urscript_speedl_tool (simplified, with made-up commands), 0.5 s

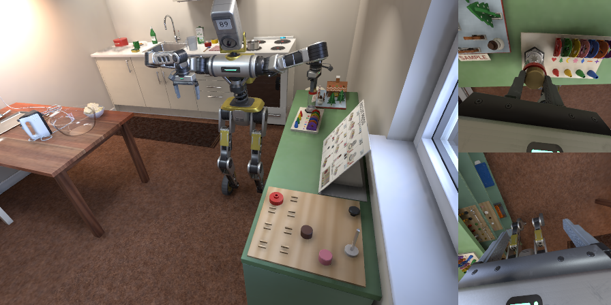R -274 525 1264, 0 100 0, -94 0 35, 110. L 467 655 1507, -1 100 0, -56 0 -83, 37. Base. Camera 831, -6 59 81, 100 10 0

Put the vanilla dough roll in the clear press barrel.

right: speedl(in_tool([0.000, 0.000, 0.000, 0.00, 0.00, 0.00]), a=5)
right: rq_move(0)
left: speedl(in_tool([0.000, 0.000, 0.001, 0.00, 0.00, 0.00]), a=5)
left: rq_move(130)
set_base([0.000, 0.000, 0.000])
